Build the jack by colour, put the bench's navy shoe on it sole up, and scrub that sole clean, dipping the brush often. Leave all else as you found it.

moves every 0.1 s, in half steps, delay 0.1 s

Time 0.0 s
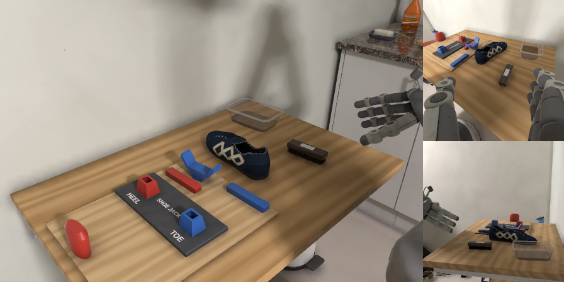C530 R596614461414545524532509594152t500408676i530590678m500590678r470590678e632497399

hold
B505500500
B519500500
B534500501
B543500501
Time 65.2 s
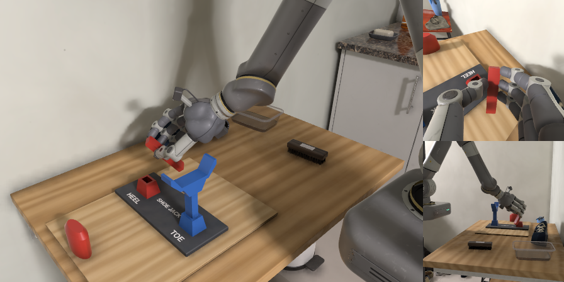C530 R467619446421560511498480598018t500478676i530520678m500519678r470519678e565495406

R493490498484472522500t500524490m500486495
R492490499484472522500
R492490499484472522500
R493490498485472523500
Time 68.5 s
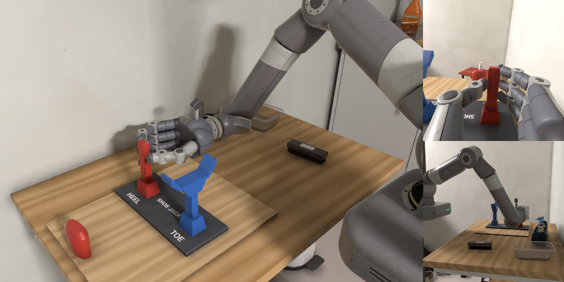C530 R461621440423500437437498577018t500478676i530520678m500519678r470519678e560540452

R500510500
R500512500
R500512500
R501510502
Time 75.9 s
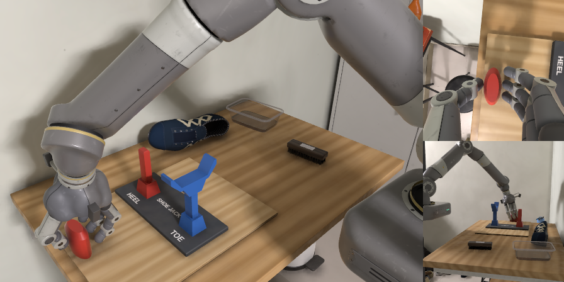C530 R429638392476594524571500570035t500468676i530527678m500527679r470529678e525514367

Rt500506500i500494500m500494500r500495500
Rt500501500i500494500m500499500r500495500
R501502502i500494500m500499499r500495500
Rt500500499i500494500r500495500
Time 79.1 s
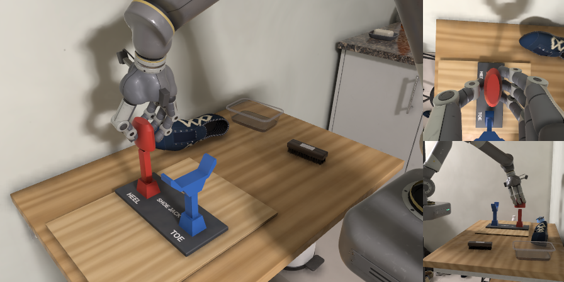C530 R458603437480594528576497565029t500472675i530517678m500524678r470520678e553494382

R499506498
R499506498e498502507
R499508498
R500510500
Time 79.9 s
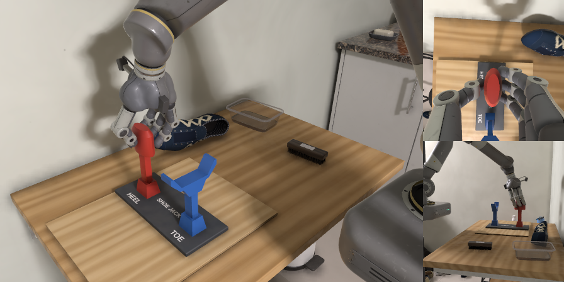C530 R458607437480594528576497565029t500472675i530517678m500524678r470520678e552495383

R500510500
R500510500
R502510499
R502510499
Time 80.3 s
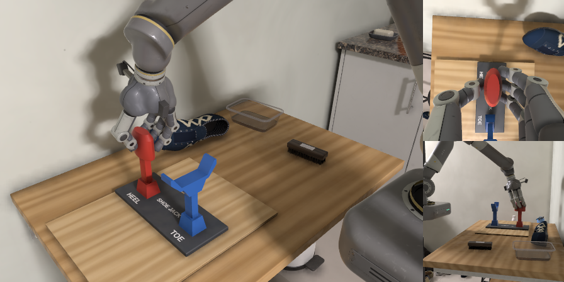C530 R458610437480594528576497565029t500472675i530517678m500524678r470520678e551495383

R500510500
R500512500
R501512502
R503510500
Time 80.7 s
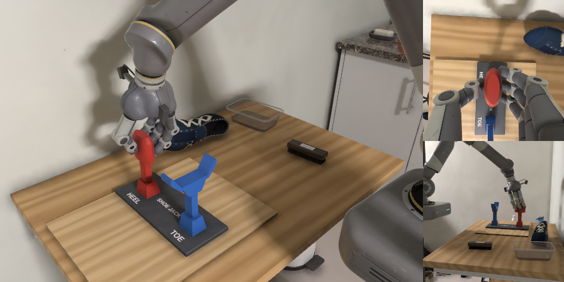C530 R458611437479594528576497565029t500472675i530517678m500524678r470520678e550496384

hold
R500500500
hold
hold
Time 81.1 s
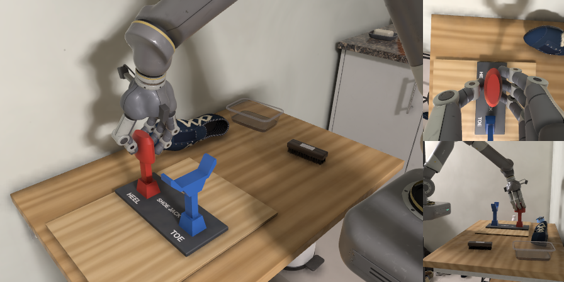C530 R458611437479594528576497565029t500472675i530517678m500524678r470520678e550496384

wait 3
R502504499t500513496i500492497m500492498r500493498
R502506499t500501500i500499500m500499500r500499500
Rt500499500i500501500m500501500r500501500
Rt500498500i500503500m500503500r500503500
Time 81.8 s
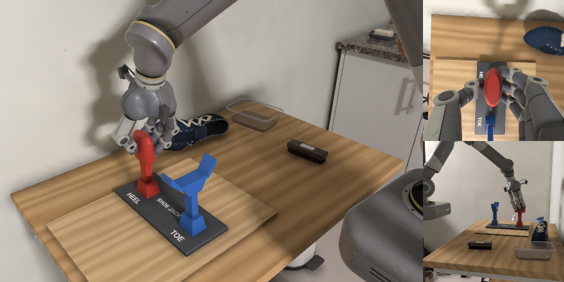C530 R458611437479594528576497565031t500471676i530517678m500525678r470521678e550496384

Rt500497500i500504500m500504500r500504500
R500504500t500493500i500510500m500507500r500511500
Rt500484500i500520500m500515500r500518500
Ri500520500m500514500r500517500
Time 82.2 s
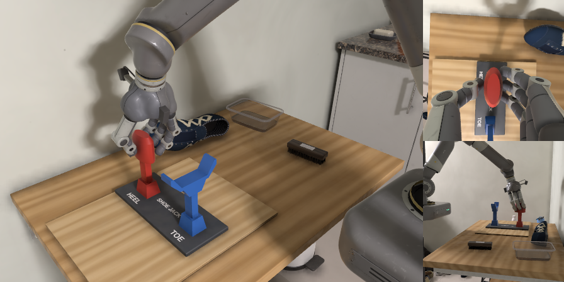C530 R458612437480594528576497565042t500466676i530525679m500531678r470528678e549496384

Rt500492500i500515499
Rt500497500
Rr500502500
R500484500t500492500i500508500m500508500r500508500
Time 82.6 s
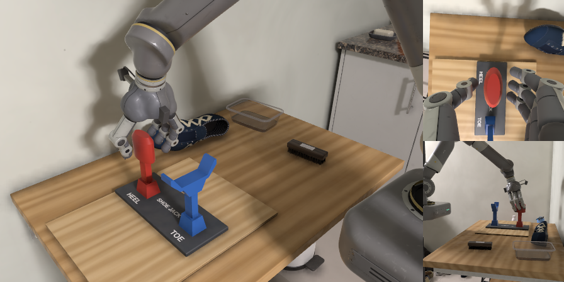C530 R458612437480594528576497565064t500455676i530543678m500542678r470542678e549496384

R500456500t500489500i500510500m500511500r500511500
R504438509502494499500m500509500
R512436526502484496500
R516448543504474495500
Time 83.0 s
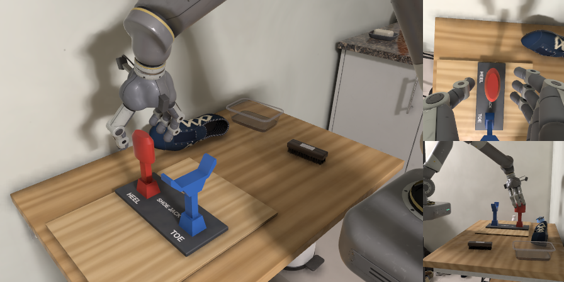C530 R459602438479594528573496568082t500446676i530552678m500552678r470552678e555493384

R521466552505468494500t500499500
R521478552505466494500
R520480555505466494500
R522480553505466494500
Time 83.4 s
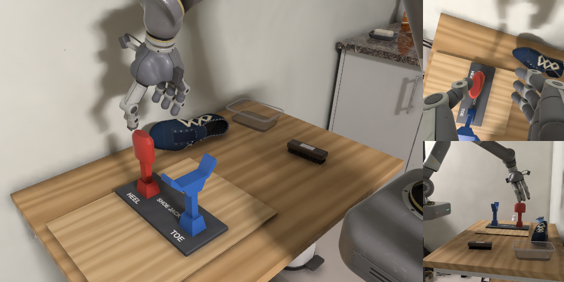C530 R463595449477594526555490583084t500445676i530552678m500553678r470553678e559492388

R522484553504466492500
R521488552503466490500
R519494553503466490500
R519498553499468488500
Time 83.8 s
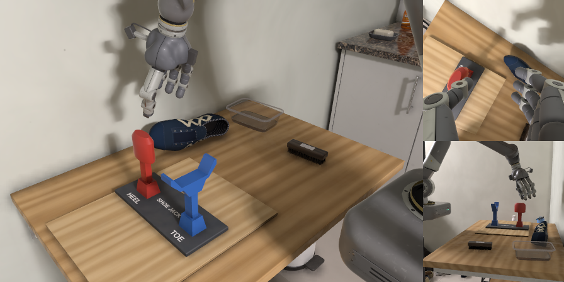C530 R468592461477595523530485594084t500445676i530552678m500553678r470553678e561493394

R519502550498468487500
R517508550497468485500
R518510549497468485500
R518514549497470482500
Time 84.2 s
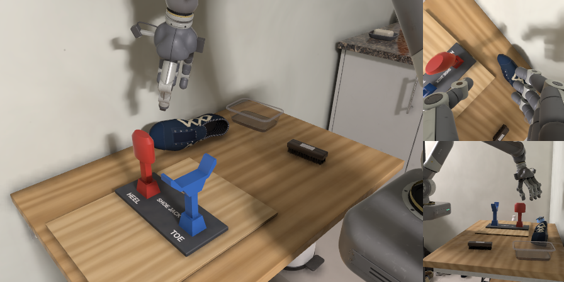C530 R472593472482597516504485599084t500445676i530552678m500553678r470553678e558497404

R517516547496470481500
R514520547494470482500
R514522547494472482500
R516522545495472479500
